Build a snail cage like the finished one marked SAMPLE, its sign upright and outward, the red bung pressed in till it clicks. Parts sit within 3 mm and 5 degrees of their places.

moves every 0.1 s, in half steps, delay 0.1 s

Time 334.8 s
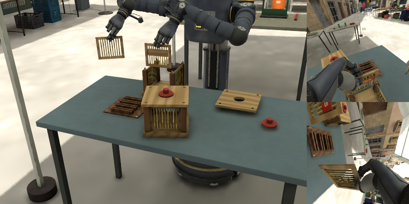C526 R432612686437577491504492400001t515538624i524553626m506555625r490542558l479541553e446581793 L499613661459589518540500592003t515463625i524445625m506446626r490458558l478459553e594601640

L546470578496482499500e490410501
L553488591495478497500e482400509
R501498502 L549506596496476495500e460400528
L540514595498478494500e448406542
L527510578501500498500e475432528
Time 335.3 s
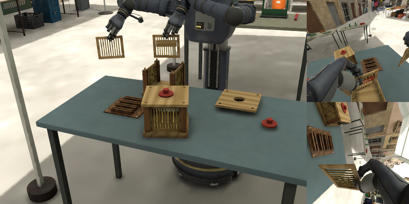C526 R432611686437577491504491400001t515538624i524553626m506555625r490542558l479541553e446581793 L511610685458591506521503598003t515463625i524445625m506446626r490458558l478459553e586576645

L516504556504522501500e508462506
L512506534507530502500e522492491
L508510521505528503500
L503520512503518503500
L500528506502508501500
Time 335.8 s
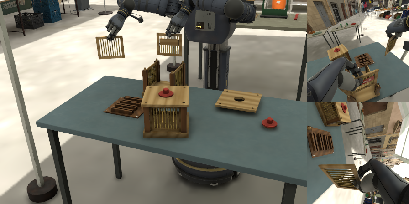C526 R433611686437577491504491400001t515538624i524553626m506555625r490542558l479541553e446581793 L514613695458589518541501591003t515463625i524445625m506446626r490458558l478459553e590573644

L499522502502504499500
L501512502
hold
L502502499
hold
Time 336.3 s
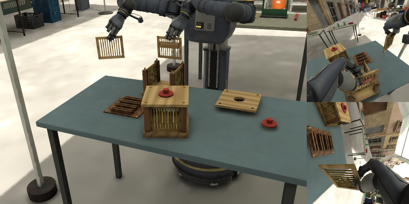C526 R433611686437577491504491400001t515538624i524553626m506555625r490542558l479541553e446581793 L514617695459589519542500591003t515463625i524445625m506446626r490458558l478459553e590576643

Rm500496498
hold
hold
L499506498
L498512494
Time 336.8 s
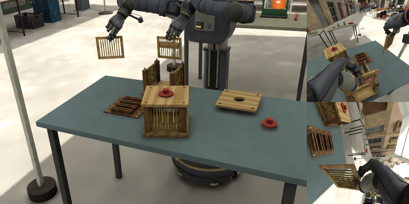C526 R432611686437577491504491400001t515538624i524553626m507555625r490542558l479541553e446581793 L513617695459589519542500591003t515463625i524445625m506446626r490458558l478459553e590576643

L499516496
L499516498
L500514500
L500514500
L500514500
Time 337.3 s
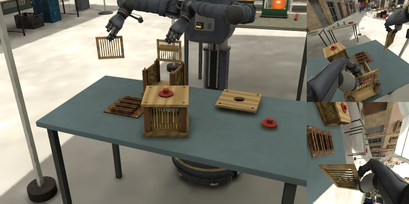C526 R432611686437577491504491400001t515538624i524553626m507555625r490542558l479541553e446581793 L513622695459589519542500591003t515463625i524445625m506446626r490458558l478459553e590579643

L502512499
hold
hold
hold
L501510504498502501500
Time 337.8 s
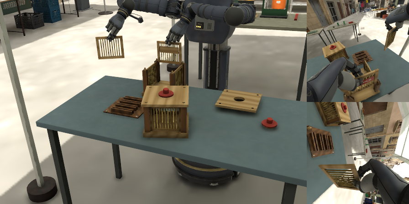C526 R432611686437577491504491400001t515538624i524553626m507555625r490542558l479541553e446581793 L513623694459589519542500591003t515463625i524445625m506446626r490458558l478459553e590580642

L501524504496502501500
L501540504496500501500e487514506
L501550504496500501500e490520501
L501554504e488528503
L501554502e490530503
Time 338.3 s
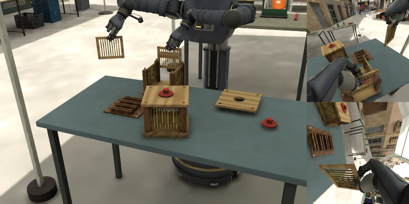C526 R432611686437577491504491400001t515538624i524553626m507555625r490542558l479541553e446581793 L513635696458589517543503590003t515463625i524445625m506446626r490458558l478459553e587585643

L502554499
L501552498
L500550500
Re500498500 L500548500e494528502
Re500500500 L500540500e497520503
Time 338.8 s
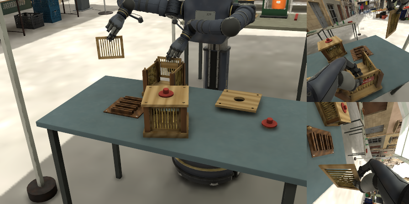C526 R432611686437577491504491400001t515538624i524553626m507555625r490542558l479541553e446581793 L513649695458589517543503590003t515463625i524445625m506446626r490458558l478459553e586594643

L502532499e495518506
L502522499
L500512500
L500504500
hold
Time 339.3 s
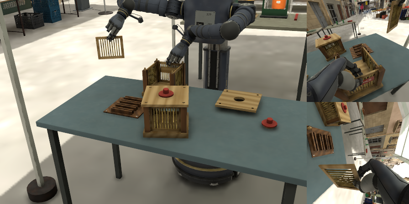C526 R432611686437577491504491400001t515538624i524553626m507555625r490542558l479541553e446581793 L513654695458589517543503590003t515463624i524445625m506446626r490458558l478459553e586597643

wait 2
Lt499497499i500501499m500502499
L500498500t501500500i500500501m500500501
Lt500502500i500498500m500498500
Lt500503500i500497500m500497500
Lt500504499i500496499m500496499
L502496499t500507500i500492500m500491500r500500502l500500502
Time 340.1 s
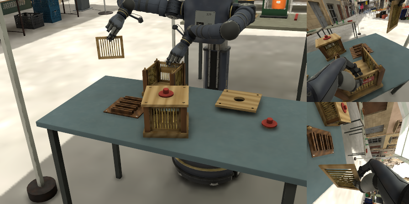C526 R432611686437577491504491400001t515538624i524553626m507555625r490542558l479541553e446581793 L513654695458589517543503590008t515466625i524443626m507443626r490458558l478459553e586597643

L505480494t500507500i500491500m500491500r500500503l500500503
L510464485502498501500t500504500i500494500r500500504l500500503
L521454458509494502500r499500503e557472473
R506500498e500496500 L530450433515490502500l500500502e590468466
R522500491 L536458415518486503500r500500502e613478465
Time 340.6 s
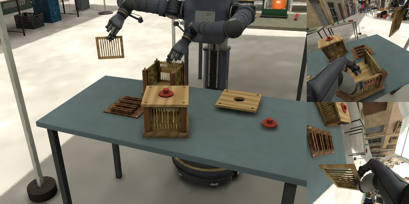C526 R432611686437577491504491400001t515538624i524553626m507555625r490542558l479541553e446580793 L516646689457588519540499592024t515472624i524434625m507434626r490459562l478459557e598591638

R542498481 L536468408520486503500r500500502e617486474
R567498472 L538474408520486503500l500501501e616492485
R586500465501500498500 L540476407518486503500r500501501e613492494
R593502461503502495500 L543474411512490505500r500501501e613496501
R595500460504506493500 L546470416506494507500r500501501l501500501e607494509
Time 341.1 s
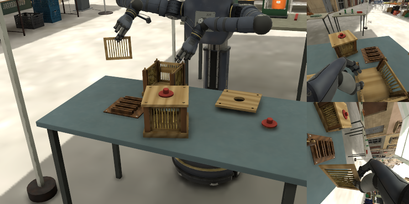C526 R449611680438578491504492400001t515538624i524553626m507555625r490542558l479541553e446573779 L527637664451583528528484595024t515473624i524434625m507434626r490459565l478460559e630589635

R595504460504514493500 L554466422498498509500e606490519
R592506459503520495500 L558460429492502509500r500500501l501500501
R592504457501526498500e537454370 L563454438484508509500
R592502457500532500500e552452362 L566450441478510511500
R594500458497532505500e569462363 L569454443474510510500
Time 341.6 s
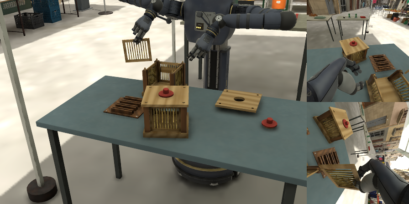C526 R475613669441581504485494401001t515538624i524553626m507555625r490542558l479541553e454560746 L542626644445580523531494595024t515473624i524434625m507434626r490460566l479461560e659586643

R595498460496530509500e580470375 L566458439471508506500
R583500463496524509500e581480393 L560460435471504502500
R566510470496518509500t501506498e578482417 L557464429470502498500
R539520483498512507500e560482449 L552470427469498494500
R515526494499506504500e532494474 L547476426469494492500
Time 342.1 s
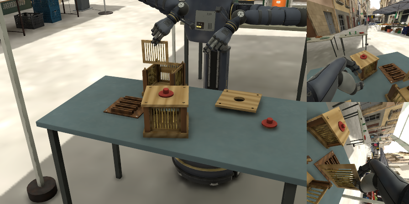C526 R497614659437576516463489408001t515537624i524553626m507555625r490542558l479541553e475554720 L560615625444583504536520591024t515473624i524434625m507434626r490460566l479461560e677587655

R504520499e509502489 L539480433472494491500
R501512502 L531484441477494492500
L523490456483494492500
R498502501 L518494468488494495500
L510496483
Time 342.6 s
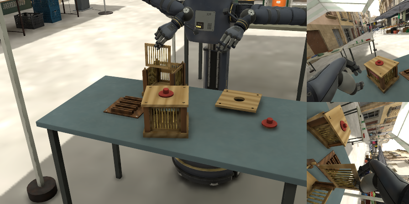C526 R498618659437575517462489408001t515537624i524553626m507555625r490542558l479541553e476555718 L570611608451585483533537587024t515473624i524434625m507434626r490460566l479461560e680588657

hold
hold
hold
hold
R502506501499500498500
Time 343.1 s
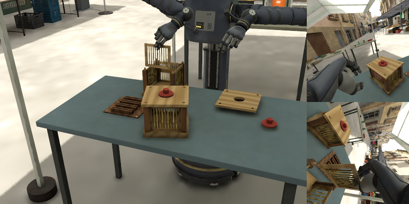C526 R497618659437575517462489408001t515537624i524553626m507555625r490542558l479541553e476555718 L570611607451585481533538586024t515473624i524434625m507434626r490460566l479461560e680588658

R501514502499498496500
R500518500
R500518500
R500516500
R501516502
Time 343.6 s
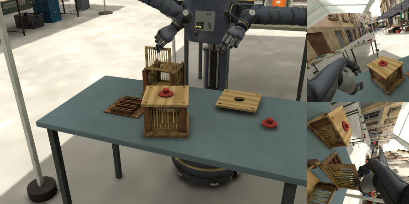C526 R498622659438577516463489408001t515537624i524553626m507555625r490542558l479541553e475557718 L570611607451585481533538586024t515473624i524434625m507434626r490460566l479461560e680588658

R501514502
R500512500
hold
hold
hold
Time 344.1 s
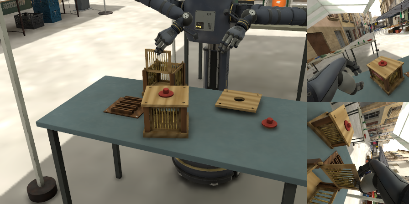C526 R498625659438577516463489408001t515537624i524553626m507555625r490542558l479541553e475559717 L570611607451585481533538586024t515473624i524434625m507434626r490460566l479461560e680588658

R500514500499498498500
R498530501
R498548499
R499562498e505530480
R500568500e506532479
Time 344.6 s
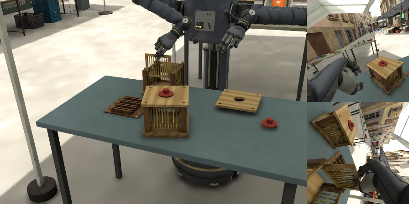C526 R497635659438577516463489408001t515537624i524553626m507555625r490542558l479541553e475564714 L570611607451585481533538586024t515473624i524434625m507434626r490460566l479461560e680588658

R500566500e505536480
R500562500e506538479
R498558501e507538481
R501550502e504532486
R501540502e504524491
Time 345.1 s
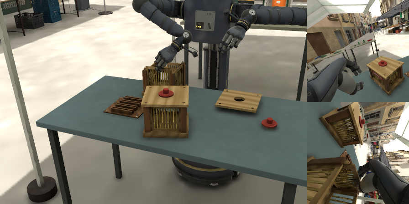C526 R497652659438577516463489408001t515537624i524553626m507555625r490542558l479541553e477574709 L570611607451585481533538586024t515473624i524434625m507434626r490460566l479461560e680588658

R500526500
R500516500
hold
hold
hold
Rt501505499i500498499m500497499 L507492502501506496500t500504500i500496500m500496499
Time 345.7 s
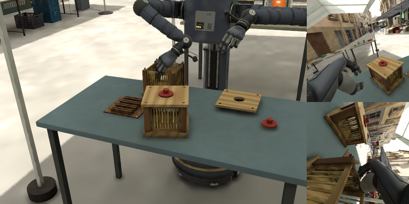C526 R497656659438577515463489408001t515537624i524552626m507554625r490542558l479541553e477577708 L570611607451585481533538586024t515473624i524434625m507434626r490460566l479461560e680588658

R500498500t500502500i500499500m500499500 L514482506502514493500t500513500i500487500m500487499
Rt500499500i500501500m500501500 L524476512501524489500t500520500i500480500m500480500
R501498502t500498500i500502500m500502500 L532476516500530487500t500525500i500476500m500476500
Rt500497500i500504500m500503500 L536484517496532487500t500521500i500480500m500480500
R500494500t500496500i500505500m500504500 L539498518493532483500
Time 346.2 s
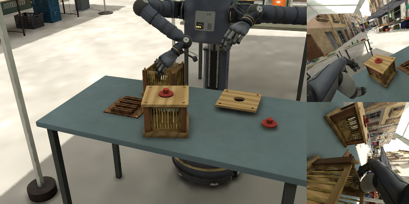C526 R497656659438577515463489408005t515535625i524554626m507556625r490542558l479541553e477576708 L576606610456589490552534578073t515497625i524409626m507409625r490460566l479461560e685588663

R504478499t500492500i500512500m500509500r500498503l500498502 L540512517491530482500
R504458499503500497500i500510500m500508500r500499505l500499504 L542522517487528483500
R487432504509502489500 L545532518484528482500
R465412508513504482500r500500503l500500503e457444558 L545540518484526482500
R444412514515504479500r500500502e445446576 L540546517484526482500
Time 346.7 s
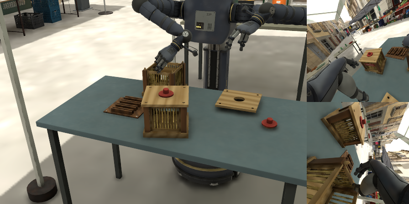C526 R496644659443580520462495408024t515527625i524566626m507566625r490541563l478540557e472567716 L589612615469595490576531557090t515506624i524401625m507401625r490460566l479461560e692591671

R428418519511502480500r500500502l500500502e444460585 L537548519482528482500
R425424520505498488500r500500502e448470588 L536550515483530484500
R425428522499496496500l501500501e456476586 L534552511485530486500
R422434527494496508500r500499501e463480581 L534554511486530487500
R420442527490498515500l501499501e470486575 L530554510486530487500
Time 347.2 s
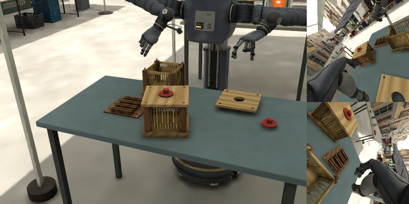C526 R477622665452584523463504407024t515527625i524567626m507566625r490541565l479540559e458559739 L599626618480596482592525529090t515506624i524401625m507401625r490460566l479461560e696594679

R426454526489500518500e477492563 L526554509486530487500
R436464523490500517500 L525556507488532487500
R451474518494500514500 L525558507488532489500
R468482511495502512500 L523558506488532489500
R485490504 L521560506488532489500
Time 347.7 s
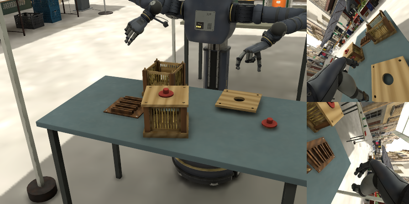C526 R459611671440578516464491407024t515527625i524567626m507566625r490540566l479539560e453558752 L607641621484596476599516498090t515506624i524401625m507401625r490460566l479461560e697595681

L520560505488532489500
L520564505488532489500
L520568505488532489500
L518568505491528490500
L514564504494522493500
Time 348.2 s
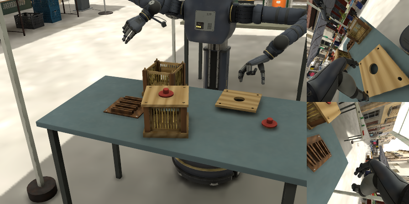C526 R458611671438577516463490408024t515527625i524567626m507566625r490540566l479539560e453558753 L613659622486594470594504467090t515506624i524401625m507401625r490460566l479461560e696595678

L508552500494514495500
L501538498
L500520500
L500504500500500500500
hold
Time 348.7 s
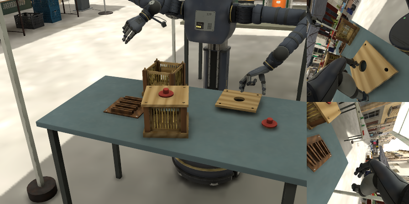C526 R458611671438577516463490408024t515527625i524567626m507566625r490540566l479539560e453558753 L614670622486594469591500459090t515506624i524401625m507401625r490460566l479461560e694595675

hold
R488504516501496498500 L482496509502496499500
R476508532503494495500 L461492522503494497500
R463514550502496491500 L440484536503496497500
R458522562499498490500e478530583 L423478543501498502500
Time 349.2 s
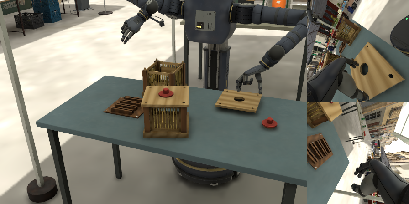C526 R453612677441579515466492406024t515527625i524567626m507566625r490540566l479539560e450562762 L606668626488595470592500462090t515506624i524401625m507401625r490460566l479461560e693595673

R463524559497500497500e484528573 L417476545499504502500
R472522548497504505500 L419478538497506503500
R480518533498506509500 L433494526497504503500e469494457
R486514523500504508500 L449516517500502500500e467496459
R493506510 L471526506e474498468
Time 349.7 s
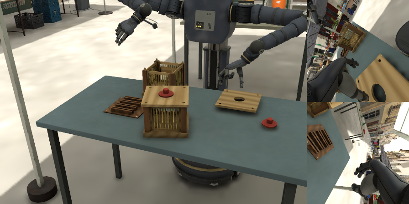C526 R446618689439578515464489407024t515527625i524567626m507566625r490540566l479539560e446568775 L586666635486594469591500459090t515506624i524401625m507401625r490460566l479461560e685594662

R497502505 L490530501
L500518500
hold
hold
hold
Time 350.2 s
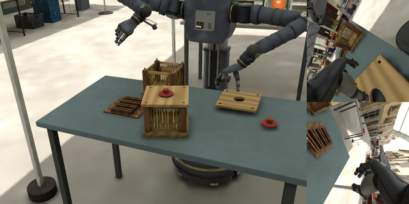C526 R445618690439577515464489407024t515527625i524567626m507566625r490540566l479539560e446568776 L585670635486594469591500459090t515506624i524401625m507401625r490460566l479461560e683594660

L498510499
L498522499
L497534497
L497540497498500499500t500496500i500504500m500504500
L497538497t500495500i500505500m500505500
